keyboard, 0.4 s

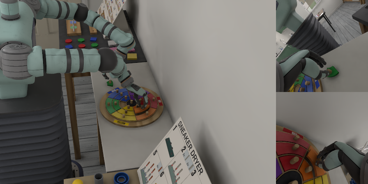R 44 1002 1210, 14 97 -18, 84 -21 -49, 5, tips 13 30 104, 20 48 105, 5 47 105. L -120 1002 1444, 0 100 0, 80 0 59, 18, tips 12 -25 105, 20 -55 106, 6 -55 105. Base. Camera 1051, 2 61 79, 100 -3 0

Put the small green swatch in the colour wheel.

R> f1 s1 k1 q1 l1 x5 thumb -2 0 0 L> f1 s1
